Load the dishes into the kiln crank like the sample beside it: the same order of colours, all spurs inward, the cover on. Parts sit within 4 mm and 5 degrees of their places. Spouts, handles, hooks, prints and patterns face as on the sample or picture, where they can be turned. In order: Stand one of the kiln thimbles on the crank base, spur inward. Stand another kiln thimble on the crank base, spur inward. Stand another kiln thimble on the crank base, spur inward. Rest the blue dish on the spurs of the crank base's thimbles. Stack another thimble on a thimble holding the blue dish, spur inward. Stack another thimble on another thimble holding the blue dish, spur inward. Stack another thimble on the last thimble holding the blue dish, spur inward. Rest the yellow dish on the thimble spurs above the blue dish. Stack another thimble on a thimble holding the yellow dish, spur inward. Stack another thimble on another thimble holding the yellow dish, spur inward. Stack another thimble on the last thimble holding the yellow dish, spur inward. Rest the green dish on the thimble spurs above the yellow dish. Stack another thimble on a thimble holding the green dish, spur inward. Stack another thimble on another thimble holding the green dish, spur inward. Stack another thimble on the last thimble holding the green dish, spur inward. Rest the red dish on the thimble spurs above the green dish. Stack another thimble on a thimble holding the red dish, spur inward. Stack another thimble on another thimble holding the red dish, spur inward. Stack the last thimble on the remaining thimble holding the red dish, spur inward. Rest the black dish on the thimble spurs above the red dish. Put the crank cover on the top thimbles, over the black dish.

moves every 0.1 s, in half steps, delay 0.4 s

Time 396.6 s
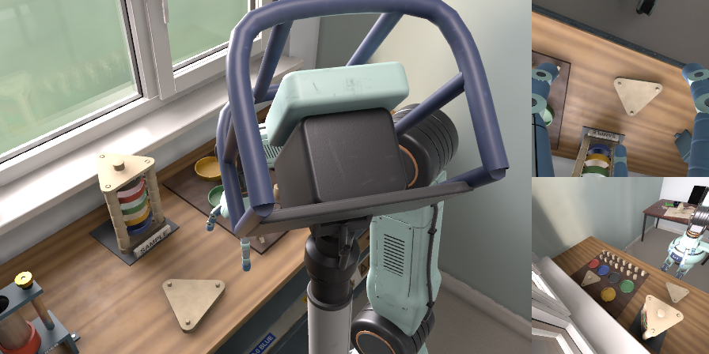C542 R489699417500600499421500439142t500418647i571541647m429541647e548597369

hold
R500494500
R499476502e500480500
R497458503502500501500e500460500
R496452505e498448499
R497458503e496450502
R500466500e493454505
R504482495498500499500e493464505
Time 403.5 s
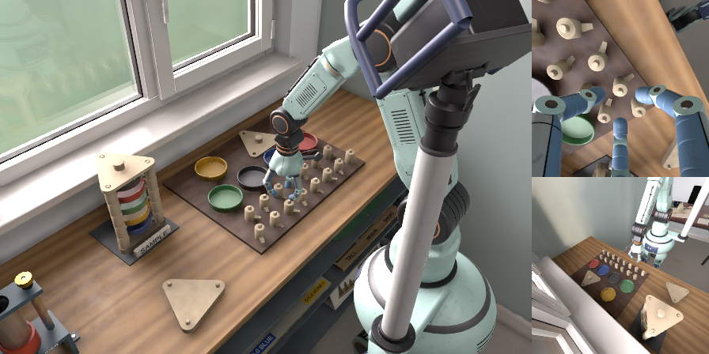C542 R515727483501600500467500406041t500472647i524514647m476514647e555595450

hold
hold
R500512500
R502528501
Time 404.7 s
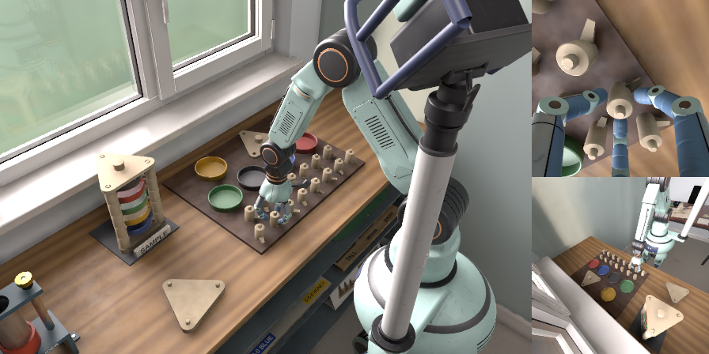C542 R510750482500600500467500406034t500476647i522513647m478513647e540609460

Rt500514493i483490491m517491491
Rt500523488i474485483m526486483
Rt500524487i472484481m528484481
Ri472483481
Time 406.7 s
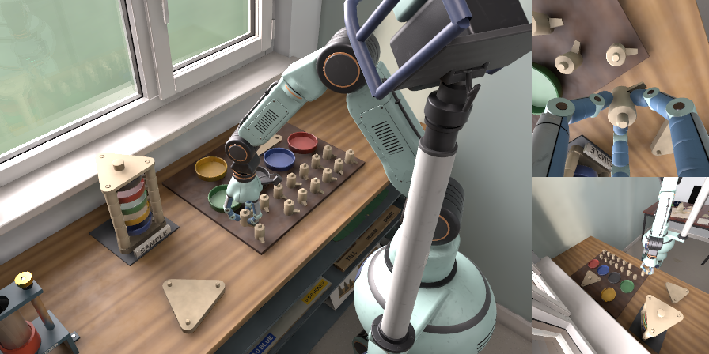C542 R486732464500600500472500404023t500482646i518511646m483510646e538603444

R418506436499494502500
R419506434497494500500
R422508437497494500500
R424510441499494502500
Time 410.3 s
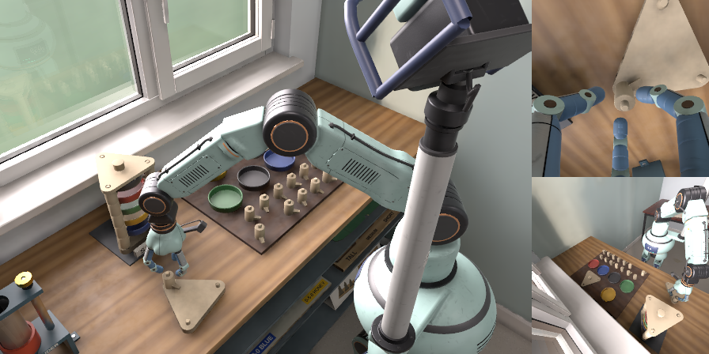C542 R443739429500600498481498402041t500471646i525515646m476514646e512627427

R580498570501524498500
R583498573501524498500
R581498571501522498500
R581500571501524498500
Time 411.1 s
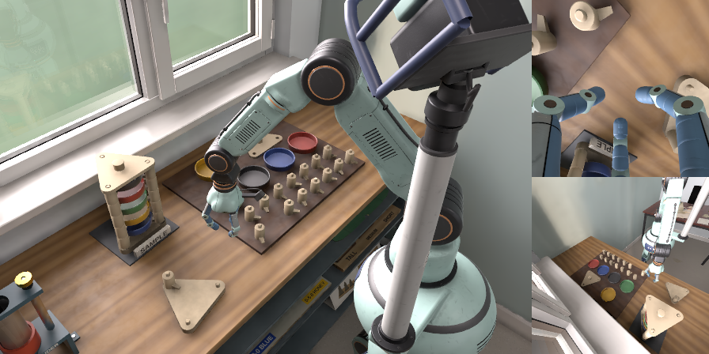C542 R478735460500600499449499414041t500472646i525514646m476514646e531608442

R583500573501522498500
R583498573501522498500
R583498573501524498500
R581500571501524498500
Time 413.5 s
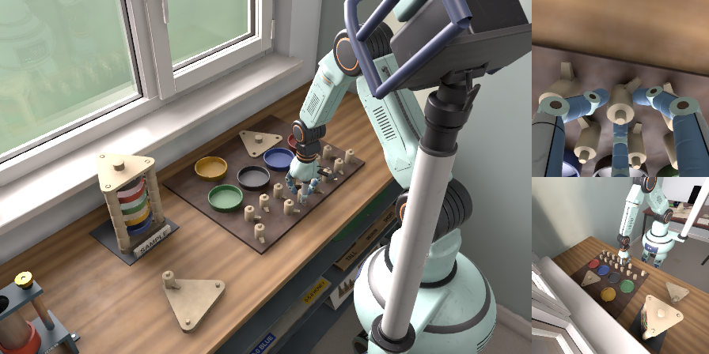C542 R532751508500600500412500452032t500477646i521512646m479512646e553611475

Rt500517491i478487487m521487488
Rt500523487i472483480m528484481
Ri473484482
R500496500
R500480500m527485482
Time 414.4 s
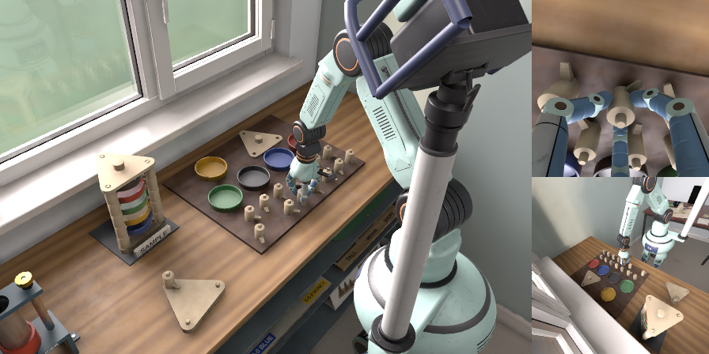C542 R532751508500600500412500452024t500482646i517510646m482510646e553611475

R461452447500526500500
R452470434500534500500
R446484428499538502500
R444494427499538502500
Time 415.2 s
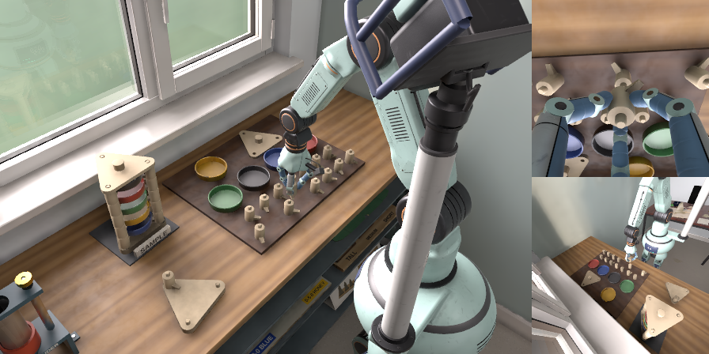C542 R521731493500600501403500478023t500482646i517510646m482510646e555598456

R446502428499538502500
R444502427499538502500
R444502427499538502500
R444502424499538502500
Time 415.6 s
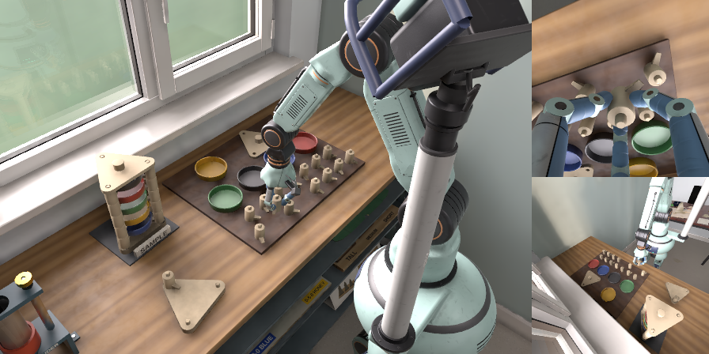C542 R509731477500600501400500506023t500482646i517510646m482510646e550597449

R446502425499538502500
R446502425499538502500
R447502427499538502500
R447504427497538500500
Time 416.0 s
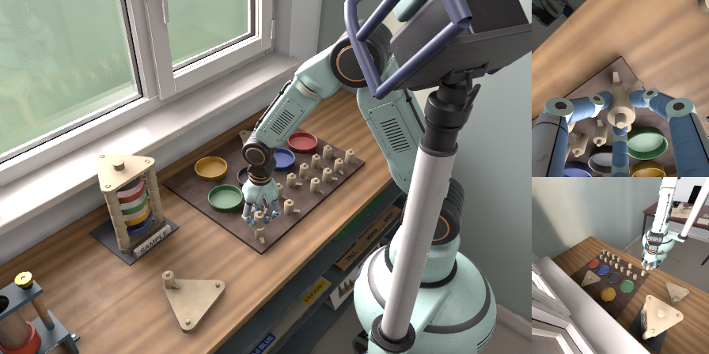C542 R497732461500600501406500534023t500482646i517510646m482510646e544598442

R446504428499536502500
R446510428499534502500
R450516432499528502500
R464524453499518502500
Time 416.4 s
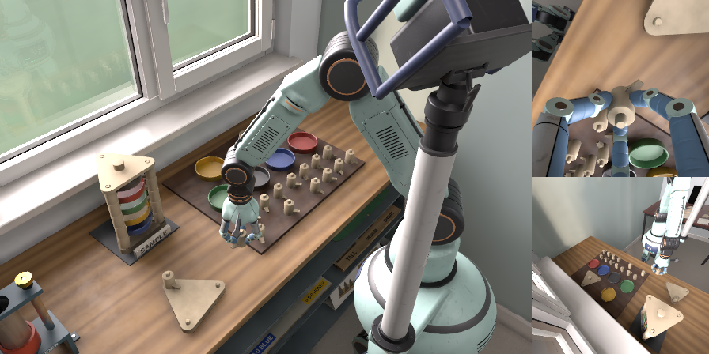C542 R485732444501600501419500559023t500482646i517510646m482510646e537601434

R478526473
R491516489
R498506496500500500500
hold
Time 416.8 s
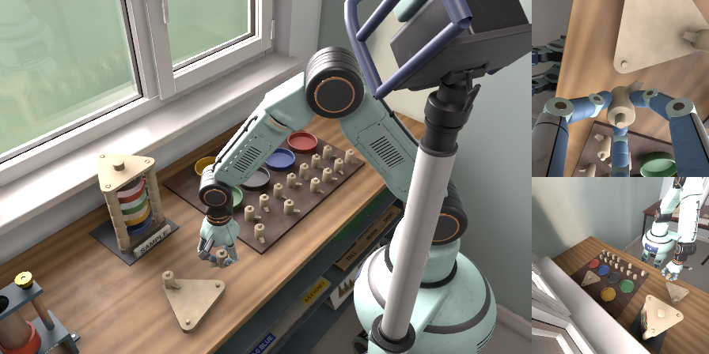C542 R474734429501600501436500577023t500482646i517510646m482510646e529606427

hold
R504514501500496500500
R507530501498492499500t500521489m528486482
R504538501498492499500
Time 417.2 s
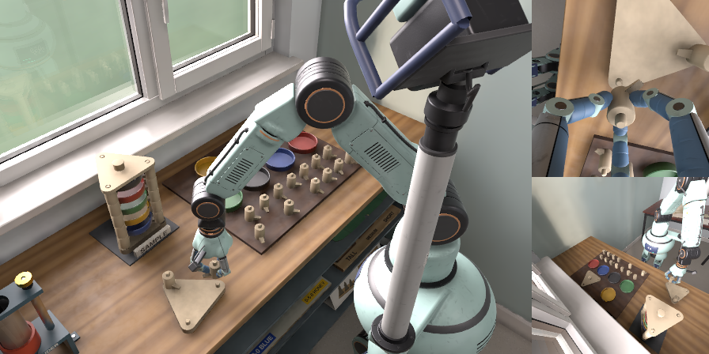C542 R471738425501600501439500579023t500482646i517510646m482510646e526609425

R503538500500494500500
R500530500500496500500
R501522498
R500518500
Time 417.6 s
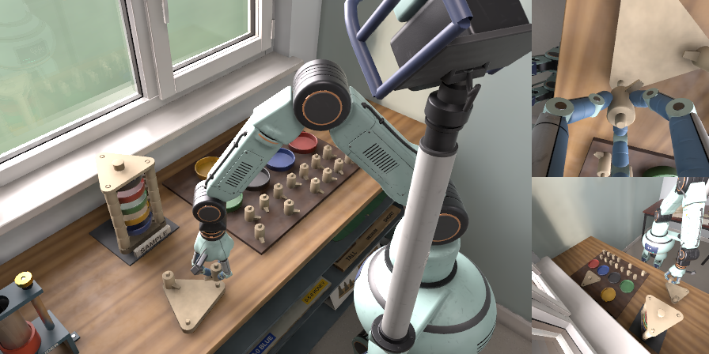C542 R472742425501600501437500578023t500482646i517510646m482511646e524611425

R500516500
hold
hold
hold
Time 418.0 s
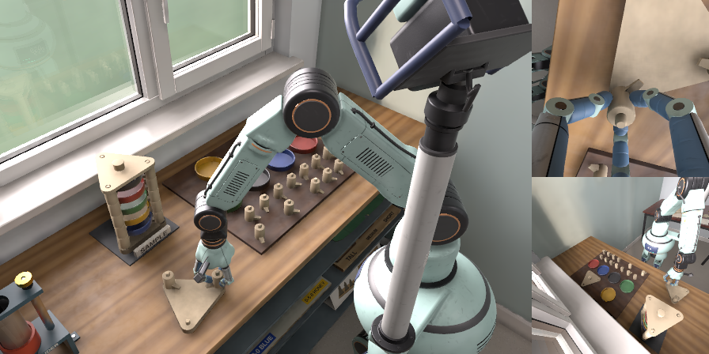C542 R472748425502600500435501576023t500482646i517510646m482511646e521615426

R500504500t500511495i486492493m515492492
Rt500499500i499500500m501500500
Rt500498500i502501500m498501500
R502500501t500496500i503502500m497502500
R502480501t500493500i505503500m495503500
R502456501t500492500i506503500m494503500
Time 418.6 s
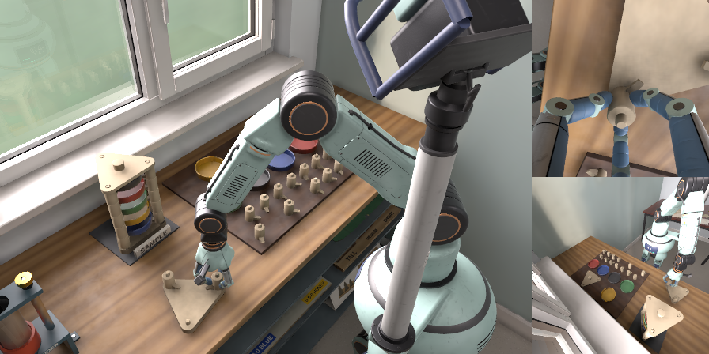C542 R472750425501600500435501576024t500482646i518511646m482511646e519616426

R508446509500498500500t500495501i504502501m497501501
R517446523500494500500
R533454548500484500500
R548466572500472500500
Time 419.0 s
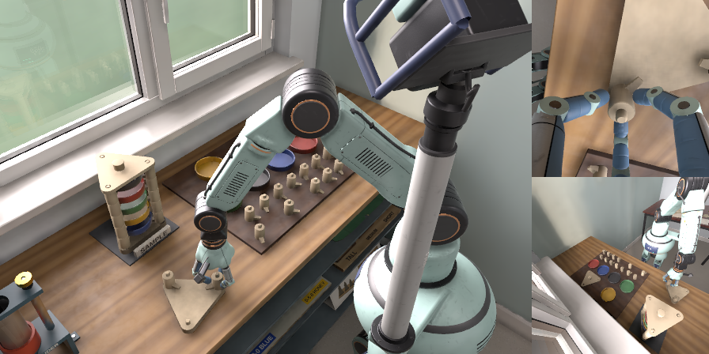C542 R472747425502600500435501576035t500475646i522513646m478514646e521615426

R558480583500466500500
R559490587500466500500
R561496588501464498500
R562498590501464498500
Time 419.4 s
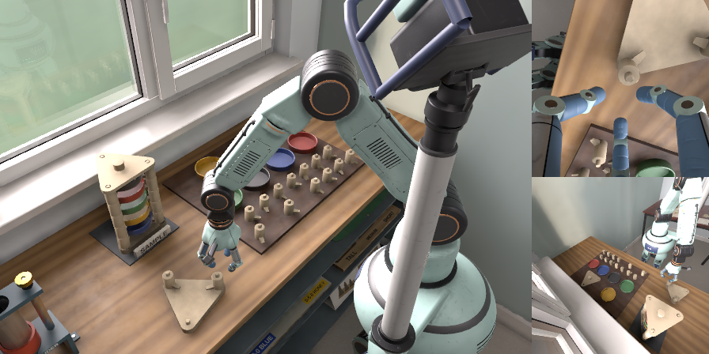C542 R477737433501600500428500569041t500472647i525515647m476514647e529607428

R561500588503464500500
R562500590503464500500
R561498588501464498500
R562498587501464498500
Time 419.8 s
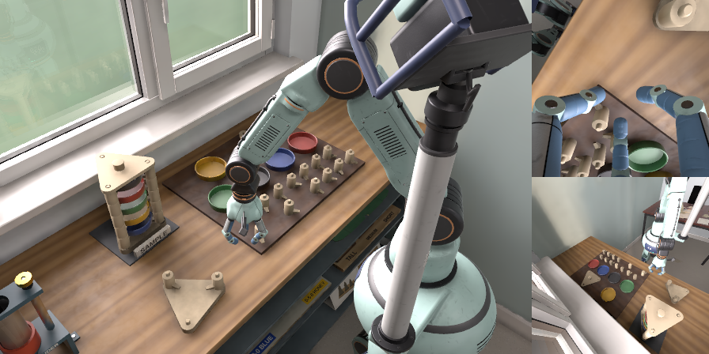C542 R491735452500600500412500548041t500472647i525515647m476514647e538601437

R562500590501464498500
R561502588500464500500
R559508584500468500500
R550516573501476498500
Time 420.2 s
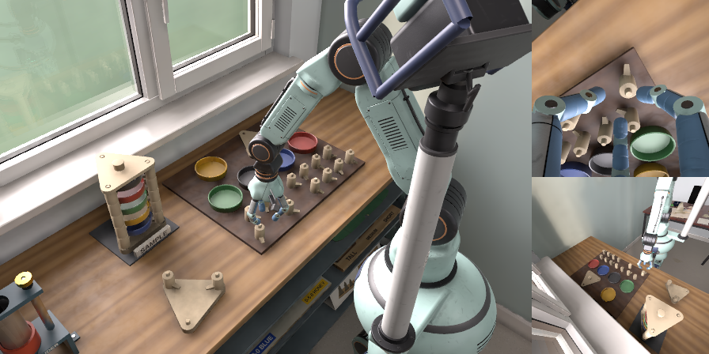C542 R504734471500600500403500522041t500472647i525515647m476514647e545599447

R534524552501484498500
R519526527
R508516512
hold
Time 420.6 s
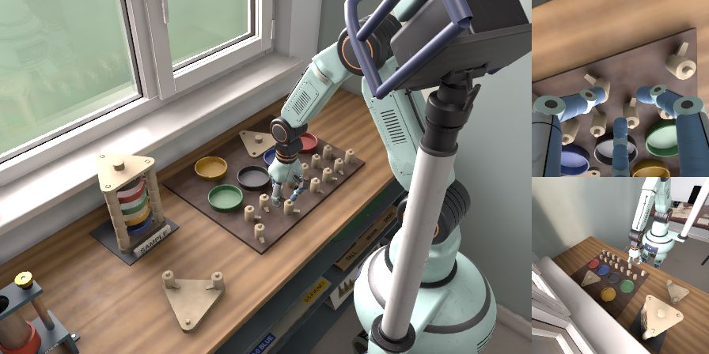C542 R517735490499600499400499498041t500472647i525515647m476514647e551600456

hold
hold
R498514499501508498500
R498530499501516498500
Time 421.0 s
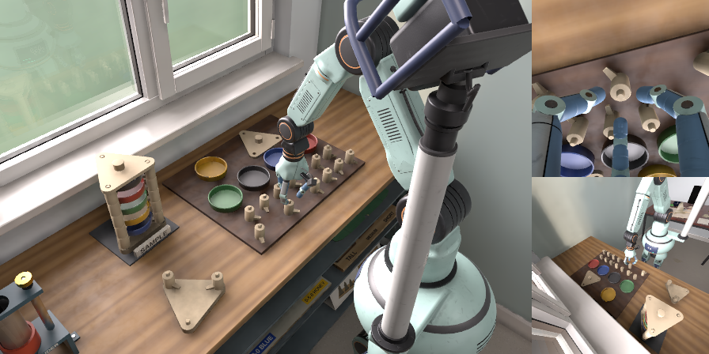C542 R521740495500600499400499493041t500472647i525515647m476514647e551603462

R500540500500518500500
R500542500502516501500t500505500i495497500m505497500
R500538500
R500528500500502500500t500505500i495497500m505497500
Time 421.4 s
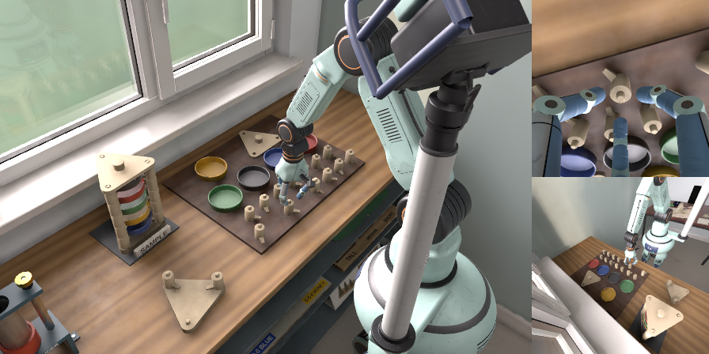C542 R521742495500600500400500497041t500472647i525515647m476514647e551603463

R500516500t500505500i495497500m505497500
Rt500505500i495497500m505497500
Rt500501500i497498500m501499500
Rt500508496i489493494m511493494
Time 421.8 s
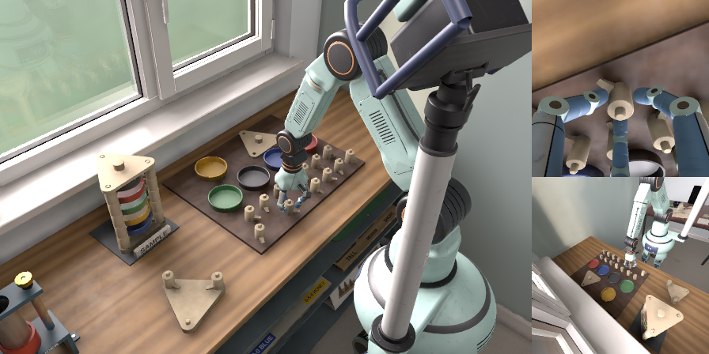C542 R521750495500600501400500506032t500476647i521513647m480512647e547609467

Rt500517491i478487486m522487486
Rt500524486i471483479m529483479
Rt500523488i472484481m528484481
Ri473484481
R500496500
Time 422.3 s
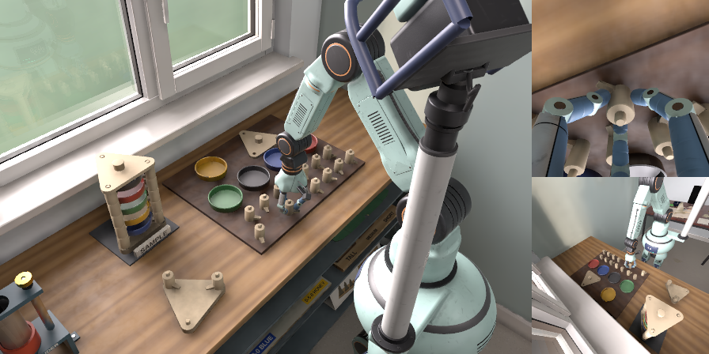C542 R521751495500600500400500506026t500479647i518511647m482510647e546610468

R500480500
R500460500
R497440495
R492428488500496500500
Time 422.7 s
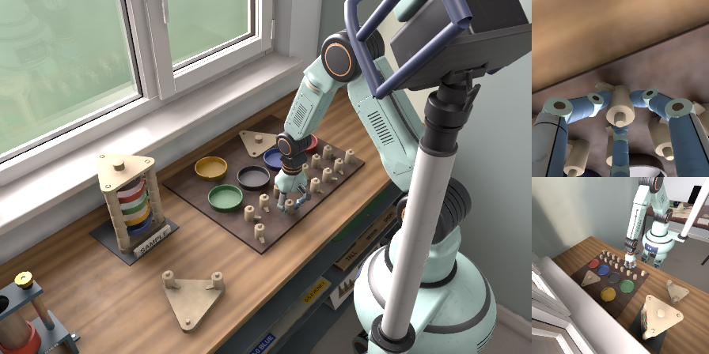C542 R521751495500600500400500506023t500480646i517511646m483510646e546610468

R480434469500484500500
R467448452500472500500
R459468440501466498500
R456482435498466499500
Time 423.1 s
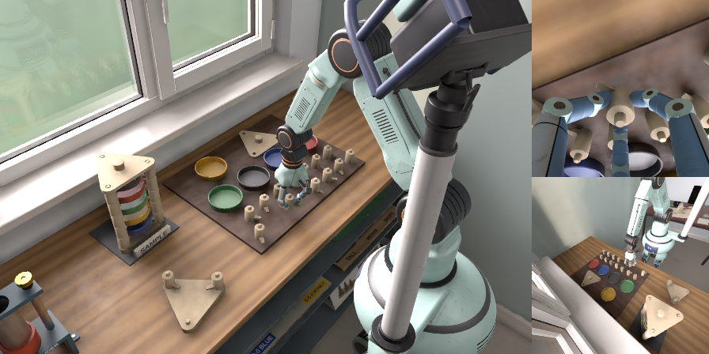C542 R521746495500600500400500506023t500480646i517511646m483510646e549605464

R453492435498466499500
R455498436500464500500
R456502435499464502500
R456502432499464502500
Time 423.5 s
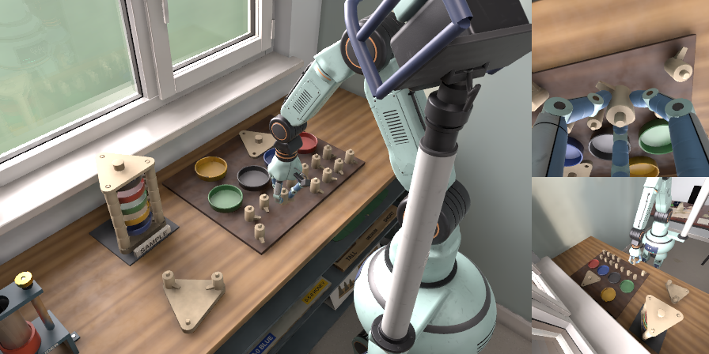C542 R515732485500600501401500488023t500480646i517511646m483510646e552598453

R453502432500464500500
R453502432500464500500
R455502433500464500500
R456502435499464502500i474483481
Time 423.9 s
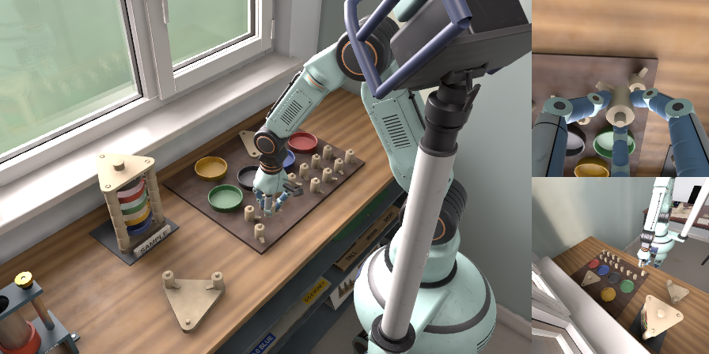C542 R505731471500600501408501462023t500480646i517511646m483510646e548597446

R455502433497464500500
R455502433498464499500
R455502433500464500500
R456502432499464502500
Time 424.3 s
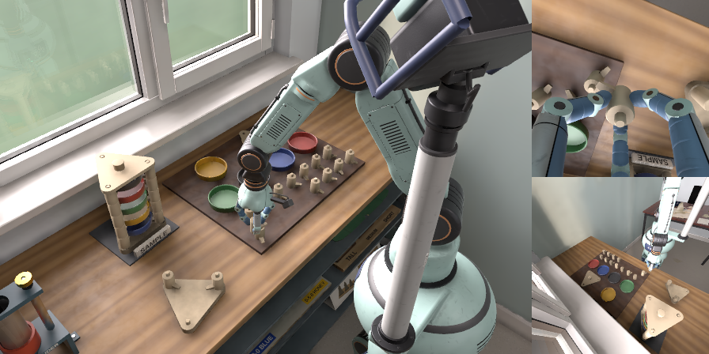C542 R495732456500600502421501438023t500480646i517511646m483510646e542598439

R455502433499464502500
R455502433500464500500
R456502435500464500500
R455502433499464502500
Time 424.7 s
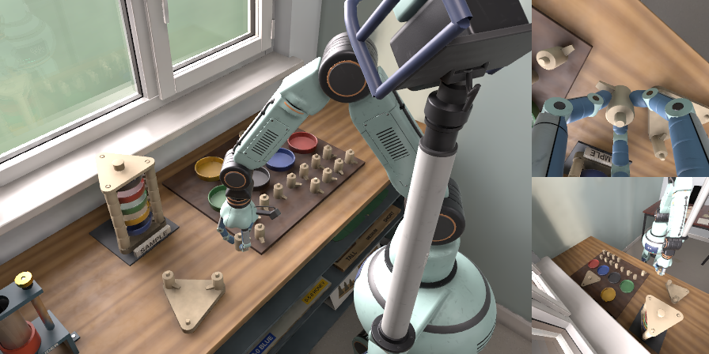C542 R485732442500600501442501419023t500480646i517510646m483510646e537601433

R455502433499464502500
R456502435499464502500
R456502435500466500500
R455504433500466500500
